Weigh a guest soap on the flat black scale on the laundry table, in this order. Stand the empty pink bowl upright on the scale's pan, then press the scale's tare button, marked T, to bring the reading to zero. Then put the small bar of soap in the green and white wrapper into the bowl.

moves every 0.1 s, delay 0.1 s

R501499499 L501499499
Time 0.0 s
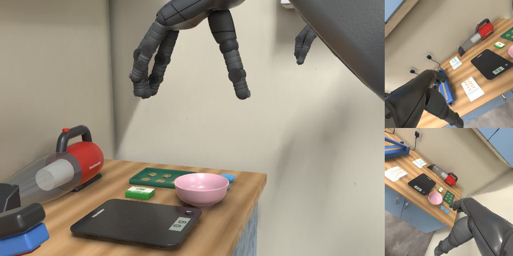C512 R569511462500600500405500531096t515488623i521606624m504606625r487607622l472604602e654509466 L500516374500600500595500469096t515512623i521394624m504394625r487393622l472396602e524495291

hold
Ri501500500r500489501l500498501
Ri502500500m501500500r500458494l502476507
R501498498i502500500m502500500r502437467l506446496 L501499498
Rm502500500r503449447l507439468
Rr502477457l505461455
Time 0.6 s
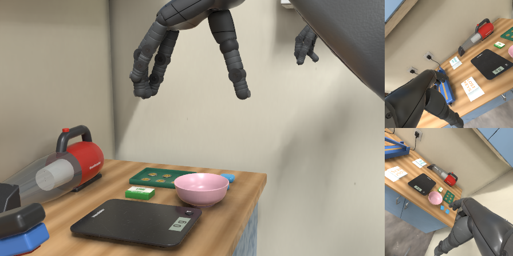C512 R569511462500600500405500531096t515488623i523605624m505606625r488550603l476562606e654509466 L500516374500600500595500469096t515512623i521394624m504394625r487393622l472396602e524495291

Rl501489465
Rr500500496l500500486
R500499499i501498501r500501495l500501493
R495505500500498502500t500506501i500491501m500494500
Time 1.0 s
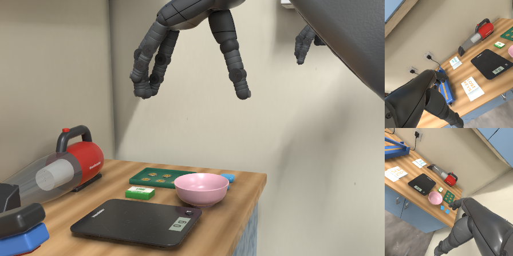C512 R569511462500600500405500531096t515488623i523606624m506606625r490539571l478538563e654509466 L501516374500600500595500469096t515512623i521394624m504394625r487393622l472396602e524495291

R488515503500494504500t500511501i500486501m500488500
R480528506500490507500t500511501i500488500m500488500 L500499499
R473536509500487510500t500512500i500490500m500488500
R469541510499485511500t500513500i500489500m500488500
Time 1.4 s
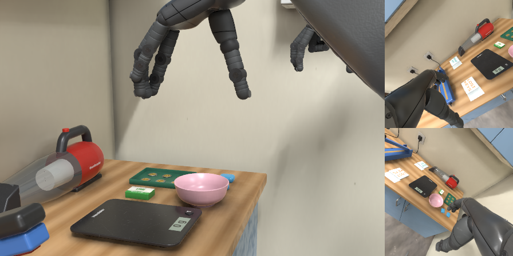C512 R564519464494600499403494523079t515499624i523591625m506594625r490540566l478539559e652520473 L500516374500600500595500469096t515512623i521394624m504394625r487393622l472396602e524495292

R468542510499484512500t500513500i500489500m500488500
R468542510500484512500t500513500i500489500m500488500
R468542510500484512500t500511500i500494500m500488500
R468541510500485512500t500509500i500495500m500495500
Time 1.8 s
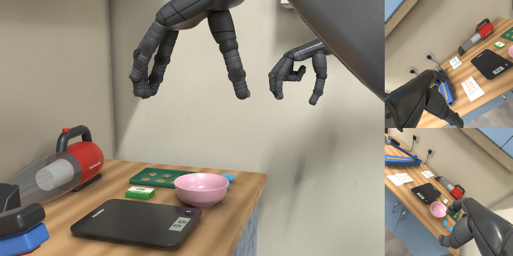C512 R551535469479598496402479502049t515515624i523577626m506579625r490540566l478539559e641547484 L500516374500600500595500469096t515512623i521394624m504394625r487393622l472396602e524495291

R469541510500485511500t500502500i500496500m500495500e460578502
R470539510500485511500t500502500
R472536509500485511500t500504499i500496499m500496499r500500499
R474533509500485512500t500501500i500499500m500499500r500499500
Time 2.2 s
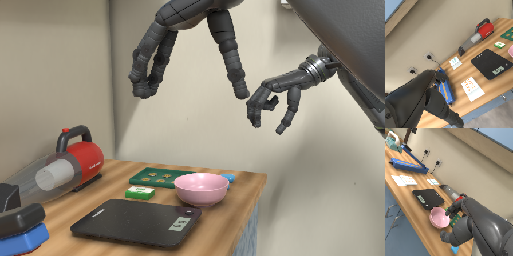C512 R538551473466594490408465483038t515520624i523573626m506573625r490540566l478539559e628573483 L500516374500600500595500469096t515512623i521394624m504394625r487393622l472396602e524495291

R476531509500485511500r500499500
R475529509500488509500r500500501
R473529508r500501500
R474525507
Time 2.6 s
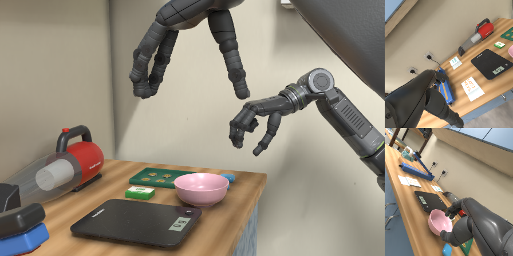C512 R528563477457588482418453467036t515521624i523572626m506572625r490540566l478539559e621584479 L500516374500600500595500469096t515512623i521394624m504394625r487393622l472396602e524495291

R479519506
R487510504
R494503501
hold
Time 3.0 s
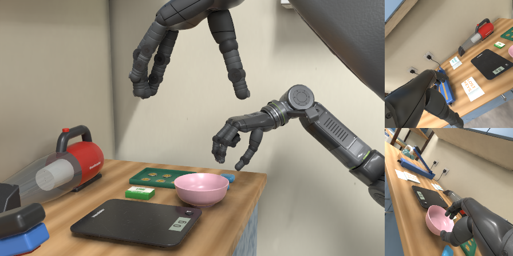C512 R520570479456588482418453467036t515521624i523572626m506572625r490540566l478539559e617586479 L500516374500600500595500469096t515512623i521394624m504394625r487393622l472396602e524495291

hold
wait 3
R502497498
hold
hold
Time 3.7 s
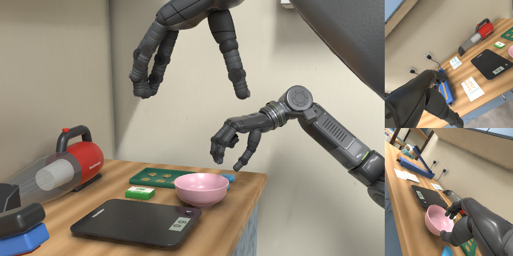C512 R520570479456588483418453467036t515521624i523572626m506572625r490540566l478539559e618586479 L500516374500600500595500469096t515512623i521394624m504394625r487393622l472396602e524495291

hold
R498508498t500503500i500496500m500497500
R496517498t500505500i500494500m500495500
R494525497t500505500i500494500m500495500
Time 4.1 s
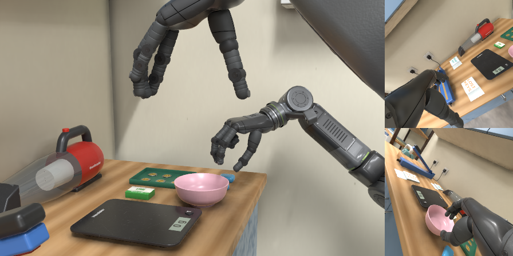C512 R520572479456588483418453467033t515522624i523570626m506571625r490540566l478539559e618586478 L500516374500600500595500469096t515512623i521394624m504394625r487393622l472396602e524495291

R494525498t500504500i500494500m500495500
R495523497t500504500i500494500m500495500
R497517498t500504500i500494500m500495500
R499509498t500504500i500494500m500495500
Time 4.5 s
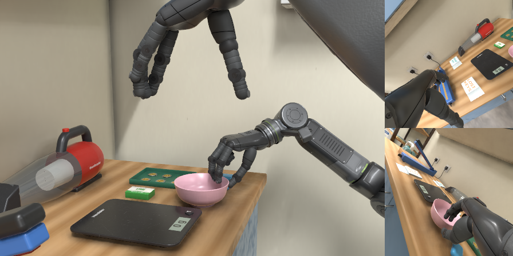C512 R517581478456588482418453467021t515528624i523562626m506564625r490540566l478539559e618591476 L500516374500600500595500469096t515512623i521394624m504394625r487393622l472396602e524495291

Rt500504500i500494500m500495500
Rt500504500i500494500m500495500
Rt500505500i500493500m500495500
Rt500505500m500495500
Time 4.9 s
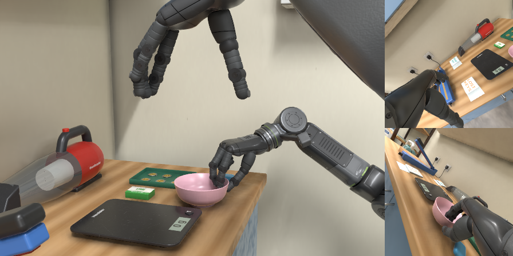C512 R517583478456588483418453467009t515532624i524555626m506558626r490540566l478539559e618593475 L500516374500600500595500469096t515512623i521394624m504394625r487393622l472396602e524495291

Rt500505500i500496499m500495500
Rt500505500m500495500
Rt500505499i499495499m500498499
Rt501515494i497490496m500494496r500500498l501501498
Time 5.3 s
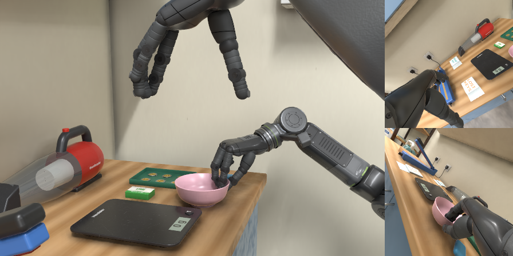C512 R517583478456588483418453467001t515537625i524552626m506552626r490540566l478539559e618592475 L500516374500600500595500469096t515512623i521394624m504394625r487393622l472396602e524495291

Rt503524489i496485494m499490493r500500497
Rt503527487i495484493m499488493l501501497
Rr500500497
Rr500500497l500500498
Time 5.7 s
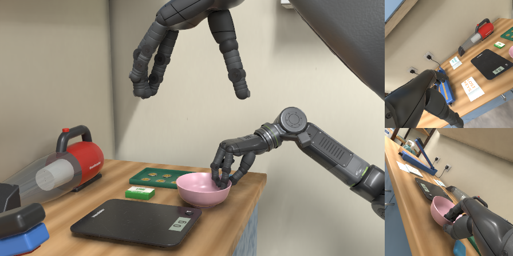C512 R517583478456588483418453467000t515538624i527548625m506552625r490540563l479540557e618592475 L500516374500600500595500469096t515512623i521394624m504394625r487393622l472396602e524495291

Rt504527488i493489495r500500497l500500498
Ri493488495r500500497l500500498
R500492499
R500479499t505526488i496485493r500501497l500501498
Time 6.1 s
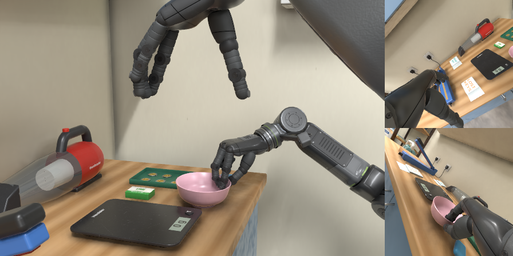C512 R517583478457588483418453467000t514538624i522549625m506552625r490540560l479540554e618592475 L500516374500600500595500469096t515512623i521394624m504394625r487393622l472396602e524495291

R494467494500499500500
R484463486500498500500
R471470478500496500500t507529487i495493497r500501498l500501498
R462483471500495501500
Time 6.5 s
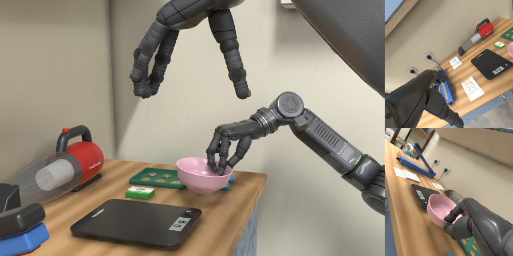C512 R513572475457588482418453466000t513536624i525545624m507552625r490541558l478541552e613587478 L500516374500600500595500469096t515512623i521394624m504394625r487393622l472396602e524495291

R457495468500494501500
R456500466500494501500t508529487i496489495r499501499
R456499467500494500500
R457499467500495500500
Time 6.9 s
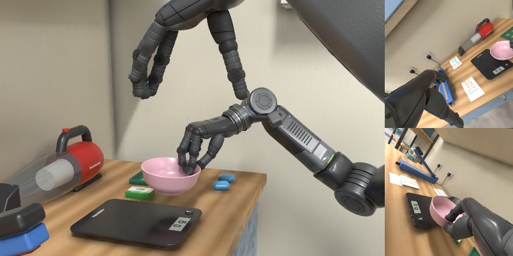C512 R497570464459588478422453459000t514538624i522549625m506552625r490542556l478542551e596585475 L500516374500600500595500469096t515512623i521394624m504394625r487393622l472396602e524495291

R461500470500495501500
R467504475500495501500t507527487i497485493m499488493
R477508482
R485512487
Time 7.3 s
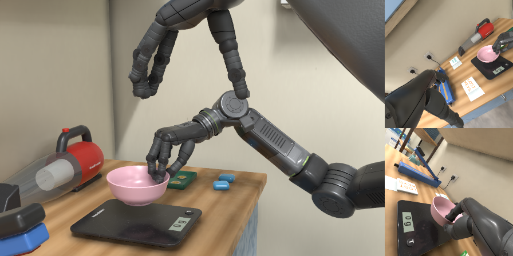C512 R482571453461589475424453454000t515538624i523549625m509552625r489543556l478542551e581584469 L500516374500600500595500469096t515512623i521394624m504394625r487393622l472396602e524494291

R492514492500500501500
R496515496
R499512498
R500506498
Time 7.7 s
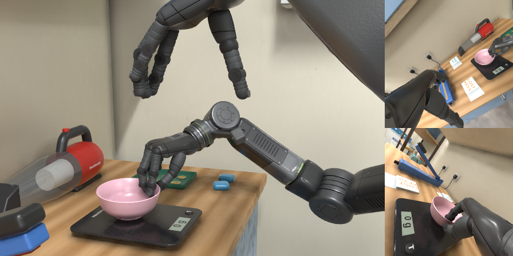C512 R478578451460588475425453453000t515539624i523549625m509552625r489543556l478542551e579587466 L500516374500600500595500469096t515512623i521394624m504394625r487393622l472396602e524494291

Ri496486494m496487493
hold
hold
Rt505521492i494490496m496489494
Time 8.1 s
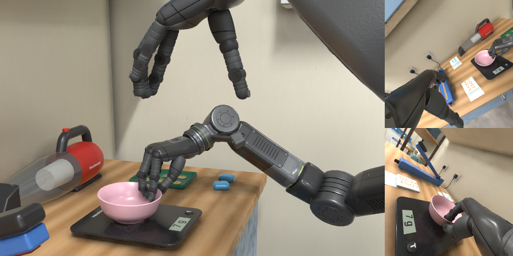C512 R478578450460588475425453453000t516538624i526548625m509552625r489543556l478542551e579587466 L500516374500600500595500469096t515512623i521394624m504394625r487393622l472396602e524494291

R501497500t502508498i498498499m498496498
Rt501500500i500501501m501500500
R501496500t501500500i501502501m503502500
R501496499t501500499i501503501m501502500
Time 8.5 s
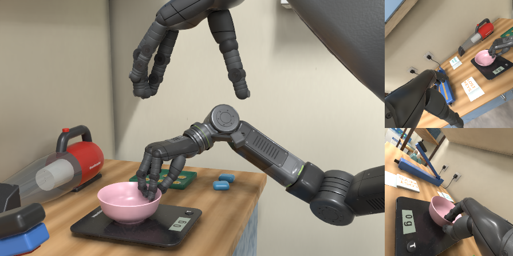C512 R478578451460588475425453453001t515536624i526550626m509553625r489543556l478542551e579587466 L500516374500600500595500469096t515512623i521394624m504394625r487393622l472396602e524494291

R502494499t500499499i500502500m501502499
R503486500t500495499i500506500m500507499r500499501l500499501
R506476501t500488500i499510499m499511500r501497503
R510469500500498500500t500482500i499520499m500514501r500498506l501498505
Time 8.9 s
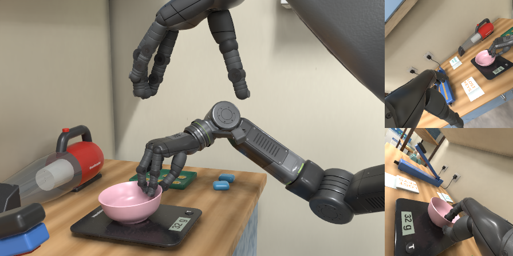C512 R479575451460588475425453454007t515532624i525552626m509558624r490542556l478541551e579586467 L500516374500600500595500469096t515512623i521394624m504394625r487393622l472396602e524495291

R516471497500496500500t500488500i499517499m498510500r500499504l501499504
R524485491500493500500t500496500i499511499m498505500r500500503l501499506
R531501486500489500500t500503500i499503500r500501504
R532511484500488499500t500505501l500499504
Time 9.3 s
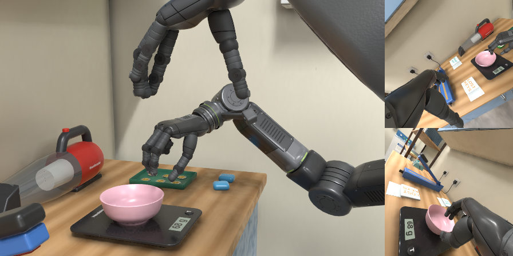C512 R488568448462588472429453447035t515520624i524570625m507570625r490540562l479539558e581584469 L500516374500600500595500469096t515512623i521394624m504394625r487393622l472396602e524494291

R527510487500490500500r500501503l500500502
R516505491500494500500r500500502
R507501495
hold
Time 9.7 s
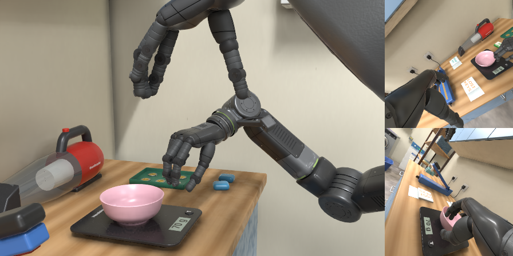C512 R495570445465588469434453441031t515524625i524570625m507570625r490541565l478539560e585587470 L500516374500600500595500469096t515512623i521394624m504394625r487393622l472396602e524495291

hold
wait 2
R501504499500495500500
R501509498500490500500
R501513498500487500500
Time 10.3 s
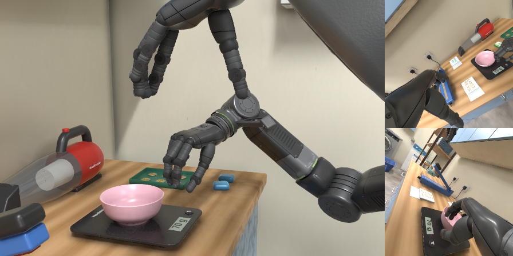C512 R495572445466588467437453439031t515524625i524570625m507570625r490541566l478539560e585587470 L500516374500600500595500469096t515512623i521394624m504394625r487393622l472396602e524495291

R501513498501486500500
R502513498501485500500
R501513498500485500500
R501512498500487500500
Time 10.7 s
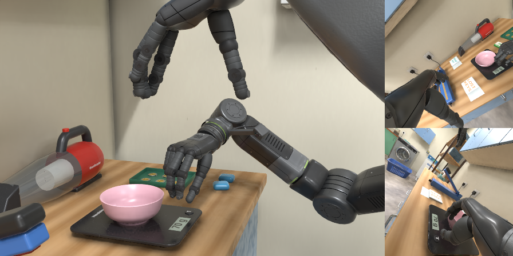C512 R495577444473588462449453428031t515524625i524570625m507570625r490541566l478539560e582587468 L500516374500600500595500469096t515512623i521394624m504394625r487393622l472396602e524495291

R501511498500490500500
R501509498501494500500
R501509499
R501506499
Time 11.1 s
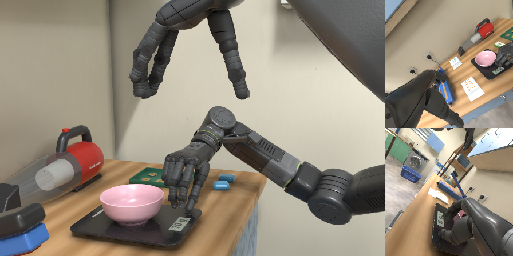C512 R496582444478588459458453422030t516524625i524570625m507570625r490541566l478539560e578586466 L500516374500600500595500469096t515512623i521394624m504394625r487393622l472396602e524494291

hold
Rt500496500
hold
R500503498t500494500
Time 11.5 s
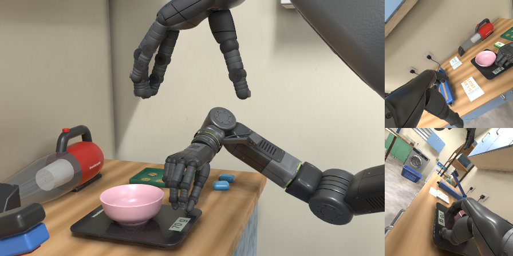C512 R496582444478589459458454422028t515527623i524570625m507570625r490541566l478539560e578586466 L500516374500600500595500469096t515512623i521394624m504394625r487393622l472396602e524495291

R500496500502500501500t499487501i500505500m500506500
R501484504506501502500t499479501i500511500m500511500
R498472512511502504500t499471500i500515500m500516500
R494466520514503505500t500469497i500517500m500517500
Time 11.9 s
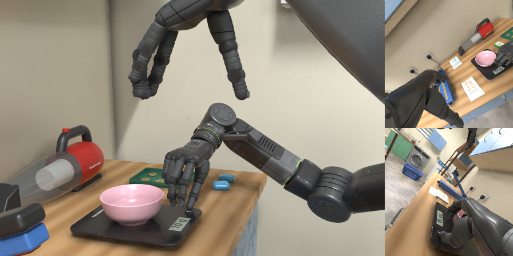C512 R495578446476591466459458419057t515509624i524580625m507580625r490541566l478539560e578583468 L500516374500600500595500469096t515512623i521394624m504394625r487393622l472396602e524495291

R486470526516503506500t501484499i500517500m500518500
R479478530518503507500t500494501i500513500m500513500
R473487534518504507500t500502502
R469494537518504507500i500503500
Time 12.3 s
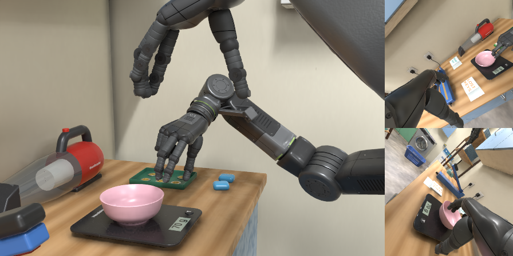C512 R488569459467594487458474413091t515492624i524599625m507598625r490541566l478539560e572571469 L500516374500600500595500469096t515512623i521394624m504394625r487393622l472396602e524494291

R468499537518504506500
R469503535518503506500
R472506531517503506500
R475511529514503506500
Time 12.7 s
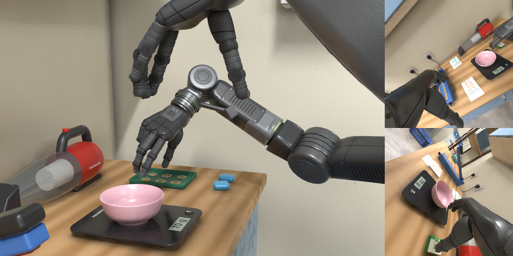C512 R476570474460591510456490411090t515494625i524599626m507599625r490541566l478539560e566561466 L500516374500600500595500469096t515512623i521394624m504394625r487393622l472396602e524494291

R480514525512502505500
R485515519509502504500
R491512511507501503500
hold
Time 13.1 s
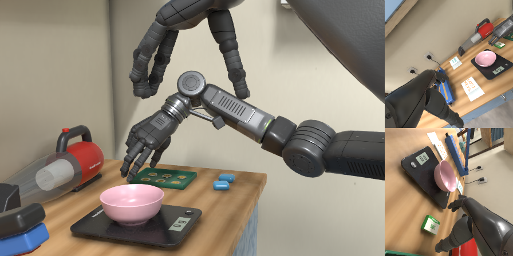C512 R469576483456587522454499411090t515494625i524599626m507599625r490541566l478539560e563559464 L500516374500600500595500469096t515512623i521394624m504394625r487393622l472396602e524494291

hold
hold
hold
R501511498500501500500t500502500i500498500m500497500
R501524498t500508500i500492500m500491500
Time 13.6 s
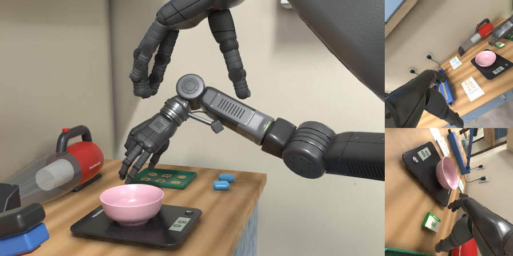C512 R469576483456587523454500411090t515494625i524599626m507599625r490541566l478539560e563559464 L500516374500600500595500469096t515512623i521394624m504394625r487393622l472396602e524494291

R501531499t500511500i500489500m500488500
R501525499t500510500i500489500m500488500
R501514499500500501500t500510500i500489500m500488500
Rt500510500i500489500m500488500
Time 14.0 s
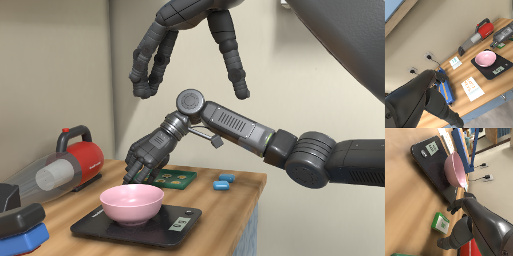C512 R469586483456587523453500412068t515505625i524588626m507587625r490541566l478539560e565565465 L500516374500600500595500469096t515512623i521394624m504394625r487393622l472396602e524495291

Rt500510500i500489500m500488500
R501499499t500509500i500488500m500488500
Rt500509500i500487500m500490500
Rt500510500i500494500m500495500
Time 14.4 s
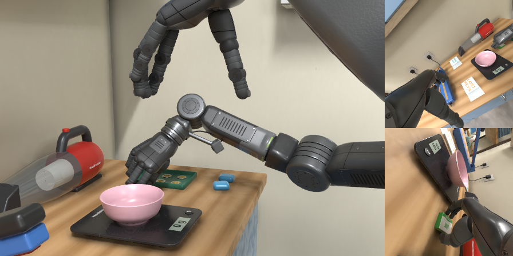C512 R469588483456587523453500412040t515517625i524572626m507571626r490541566l478539560e565567465 L500516374500600500595500469096t515512623i521394624m504394625r487393622l472396602e524494291

Rt500500499i500499499m500498499
R501491497t500505498i500499499m499496498r500500499l501500499
R501476493t501510498i499496499m499493498r500500497l501500497
R501458487t501514498i499494499
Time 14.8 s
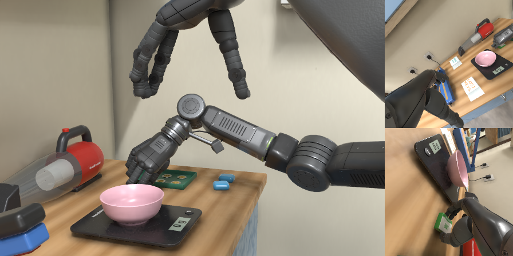C512 R469587483456587523453500412037t515517624i524569625m506570625r490541565l479539559e565566465 L500516374500600500595500469096t515512623i521394624m504394625r487393622l472396602e524495291

R502446481m500493498r500500497l501500497
R503448470t500514498i500492499m500492498r500500497l501500498e495482500
R503460457l500500498
R503477445m500492497r500500497l500500498
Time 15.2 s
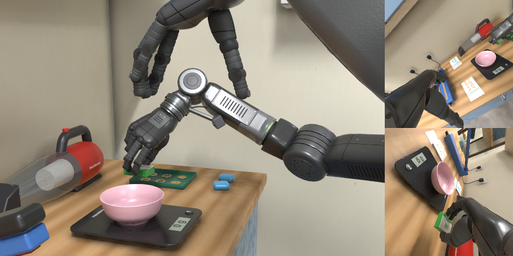C512 R469568474456587523453500412036t515518624i524568626m506569626r490540561l479539556e564560465 L500516374500600500595500469096t515512623i521394624m504394625r487393622l472396602e524495291

R503489439i499493498l500500498
R504499438500500499500
R504503442m500495499r500501497l500501498
R504508453
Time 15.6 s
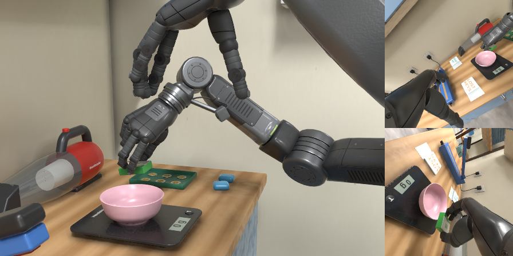C512 R470565452456587524453500412034t515519624i524568626m506567625r490540559l479539553e562565463 L500516374500600500595500469096t515512623i521394624m504394625r487393622l472396602e524495291

R503516465
R502523479
R501527490i498492498r499501499l500501499
R501527497
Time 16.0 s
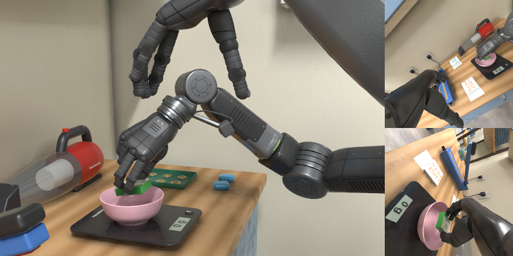C512 R471570440456587524453500412034t515519624i524568626m506568625r490541557l479540552e562570461 L500516374500600500595500469096t515512623i521394624m504394625r487393622l472396602e524495291

R501525499
R501516500
R501508499
hold
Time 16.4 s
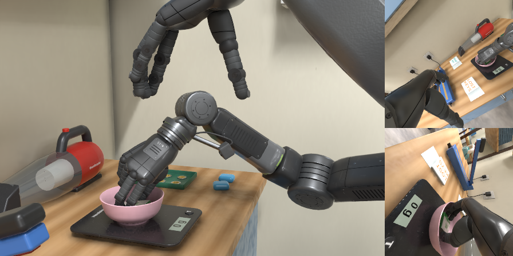C512 R471580439456587523453500412034t515519624i524568626m506567625r490542556l478541551e565576461 L500516374500600500595500469096t515512623i521394624m504394625r487393622l472396602e524495291

hold
hold
Rt501507499i500496499m500497499
R500500500t500501500i500501500m500500501
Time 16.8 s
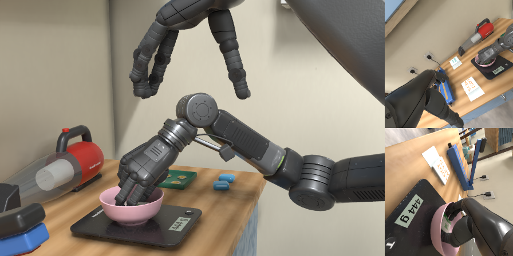C512 R471580439456587523453500412034t515519624i523568626m506567625r490542556l478541551e565577461 L500516374500600500595500469096t515512623i521394624m504394625r487393622l472396602e524495291

R500499500t500499500m500501500
R501496499t500499500i500502500m500502500
R501485499t500498500i500502500m500503500
R501471499t500497500i500503500m500504500
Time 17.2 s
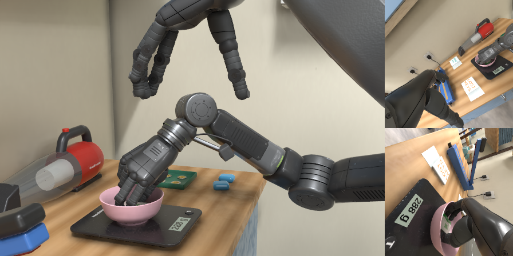C512 R471580440456587523453500412038t515517625i524570626m506569625r490542556l478541551e565576461 L500516374500600500595500469096t515512623i521394624m504394625r487393622l472396602e524495291

R503456499t500494500i500509500m500510500r500500503l500500502
R507450500t500497500i500508500r500499504l500499503
R517449503t500501500r500498508l501497504
R527455506l501498505
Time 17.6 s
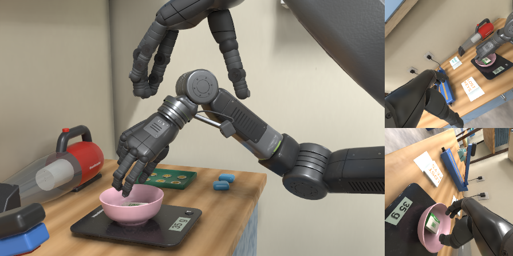C512 R472566440456587523453500412050t514512625i524578626m506577625r490541558l478541553e562568461 L500516374500600500595500469096t515512623i521394624m504394625r487393622l472396602e524495291

R538464509l500500503
R542472510r500500502l500501503
R540480509i500499500r500500502l501500502e520496518
R533485507500500500500l501500501
